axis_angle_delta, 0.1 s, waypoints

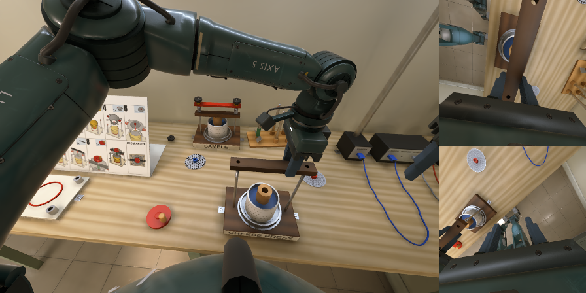R 313 -333 317, 1 0 -100, -49 -87 -1, 53. L 398 -134 239, 0 0 -100, 100 -1 0, 29. Base. Head 5 42. Camera 113 7 546, 74 6 -67, 9 -100 0

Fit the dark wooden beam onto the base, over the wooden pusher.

right position: 0.0 0.0 0.0
left position: 0.0 0.0 -0.1; rotation: -0.90 0.42 -0.08 0.4; gripper: 2.4
base: 0.0 0.0 0.0
head: -0.2 0.0
